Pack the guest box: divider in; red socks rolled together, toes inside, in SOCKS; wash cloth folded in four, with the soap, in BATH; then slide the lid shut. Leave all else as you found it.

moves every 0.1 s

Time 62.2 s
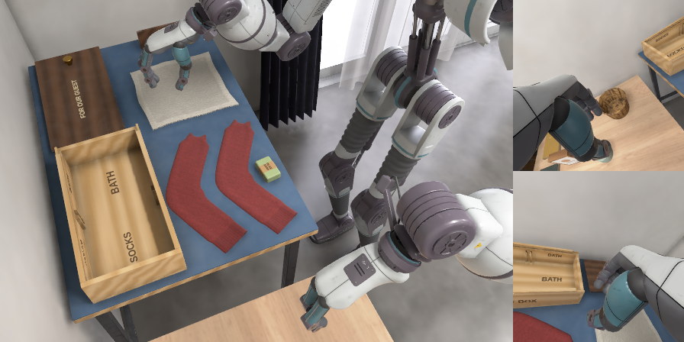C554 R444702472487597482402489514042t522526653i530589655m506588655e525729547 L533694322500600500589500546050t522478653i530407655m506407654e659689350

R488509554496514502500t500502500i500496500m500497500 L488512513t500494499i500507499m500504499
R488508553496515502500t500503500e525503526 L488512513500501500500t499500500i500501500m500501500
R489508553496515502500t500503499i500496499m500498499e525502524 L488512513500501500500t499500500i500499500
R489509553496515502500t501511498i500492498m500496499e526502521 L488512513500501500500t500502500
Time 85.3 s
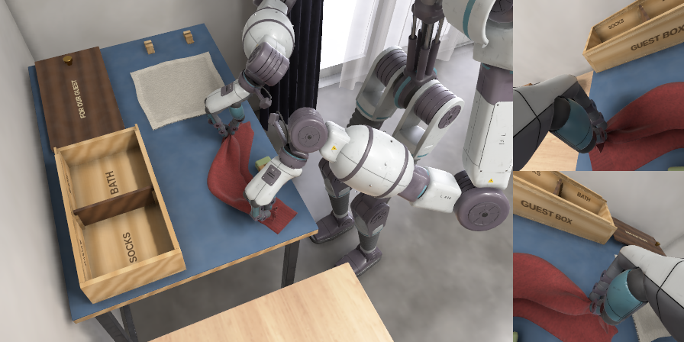C554 R480746468500600500400500504000t522542652i531559654m509556652e518715581 L504746401500600500570500572000t521457653i530441654m509443653e633730398

R526516514 L528516508
R515519511t503532488i498478489m497493496 L518519502t504467487
R506514507t502521493i498490495m497501499 L508514500t503478492i499509495m498500498
Rt500501499i499512500m499518502 Lt501499499i500488501m498483502
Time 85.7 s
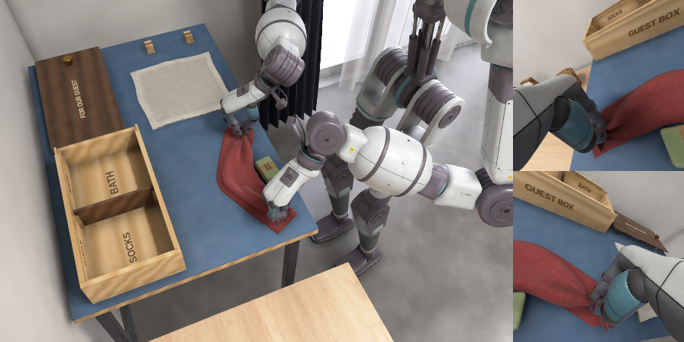C554 R489753474500600500400500504000t521542652i529560654m506556652e524714587 L515752404499600500570500571000t521457652i529440654m508442653e643729399

Rt500486501i500524501m500532504 L501501500t500515501i500473501m498468504
Rt501482501i501525500m500528502 Lt501519502i501475501m499472502
Rt500482501i501522500m499518500 Lt500518502i501479500
Rt500493501i500510500 Lt500507500i500492499
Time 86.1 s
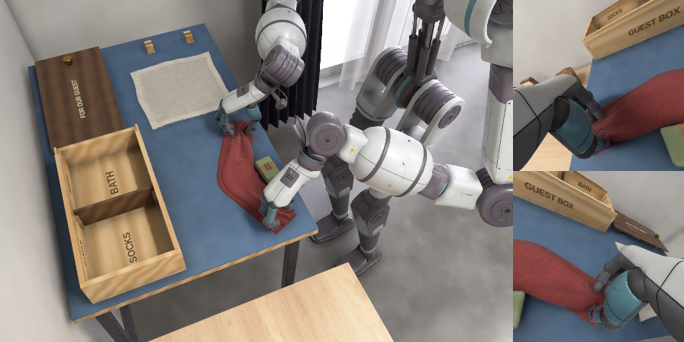C554 R489753474500600500400500504038t521528653i530586654m506587654e524713587 L515752404500600500570500571039t522472654i530413655m506412655e644729399

Rm500503500
Rt500501500
Ri500499500
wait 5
R499500499 L499500500
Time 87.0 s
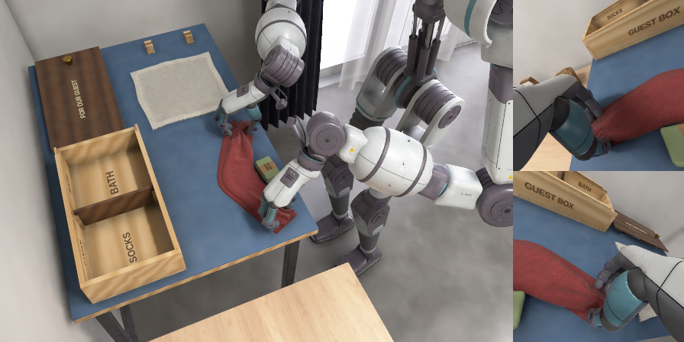C554 R489753474500600500400500504042t521527653i530589655m506589654e524713587 L515753404500600500570500572042t522473653i530411654m506411655e644729399

hold
hold
hold
hold
Re513507498
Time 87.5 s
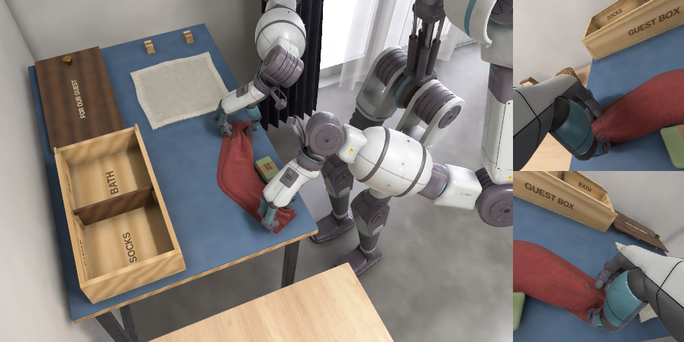C554 R489753474500600500400500504042t521527653i530589655m506589654e524714587 L515752404500600500570500572042t522473653i530411654m506411655e643729399

Re528515495
R501500500e537519493
Re539518491
Re540517489
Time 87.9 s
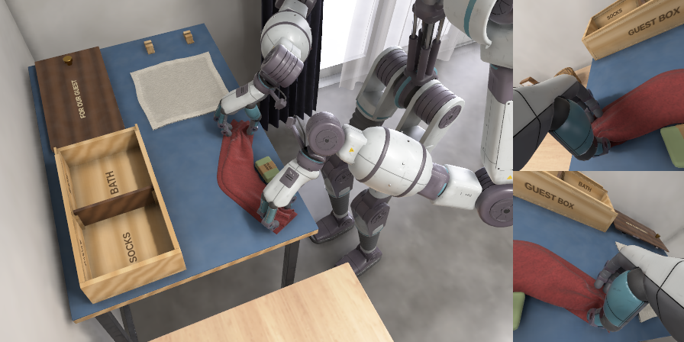C554 R489752474500600500400500504042t521527653i530589655m506590654e537720584 L515752404500600500570500571042t522473653i530411654m506411655e643729399

Re541517487
R501501500e542516485
Re542515483
Re542513481
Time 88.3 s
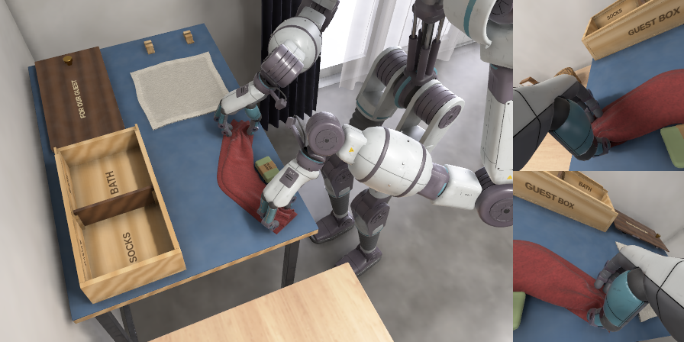C554 R489752474500600500400500504042t521527653i530589655m506590654e554727578 L515752404500600500570500572042t522473653i530411654m506411655e643729399

Re542512479
Re542510477
Re540508477
Re526505484
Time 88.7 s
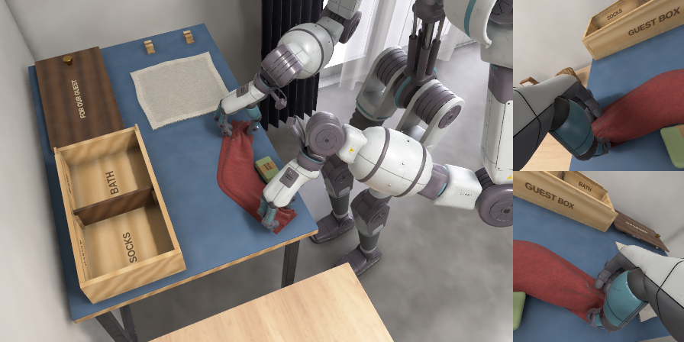C554 R489752474500600500400500504042t521527653i530589655m506590654e571731569 L515752404500600500570500571042t522473653i530411654m506411655e643729399

hold
hold
L499499500
hold
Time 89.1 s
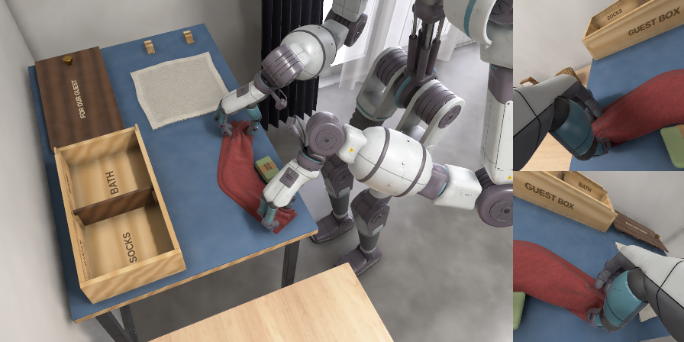C554 R489753474500600500400500504042t521527653i530589655m506590654e573732567 L515752404500600500570500572042t522473653i530411654m506411655e643729399

Rt500498500i500501500m500501500 L500499500t500501500i500499500m500499499
R500489500t500497500i500503500m500503500 L500487500t500505500i500495500m500495499e495499495
R500475500500499500500t500499500i500501500m500501500 L500472499m500495500e489499492
R499474499500493500500t500496500i500504500m500504500 L500464495500502500500e488497487
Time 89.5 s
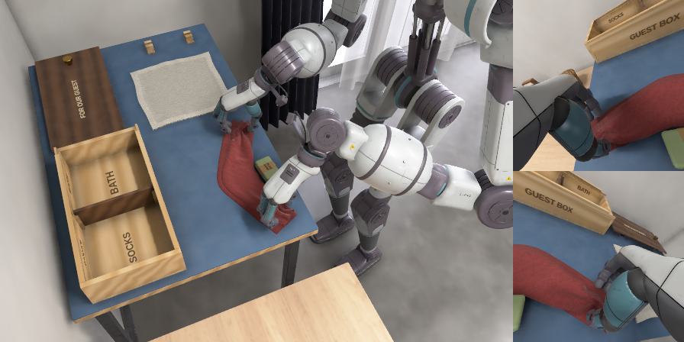C554 R489748474500600500400500504046t521525653i530591655m506592654e572732566 L515747403499600500570501572049t521477653i530407654m506407654e641729397

R499486498499484501500 L502467489500506499500
R498494499499478501500 L504474479500513499500
R499497500498475501500 L505481471500520500500
R499498500498474502500 L506487465500525500500
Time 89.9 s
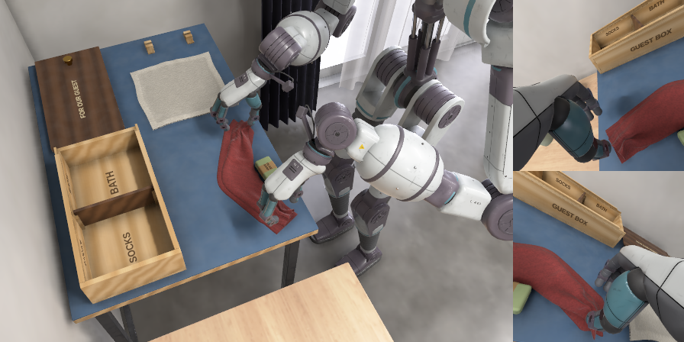C554 R489744473499600499402498481052t521522653i530594655m506594654e564728578 L516736398500600500579500562052t521478653i530406654m506406654e642723385

R499499499497473502500e470474548 L507488461501526500500
R499499499497473502500 L507489460501526500500
R498499500497474501500 L507489460501526501500
R498499500497474501500 L507489461501527501500
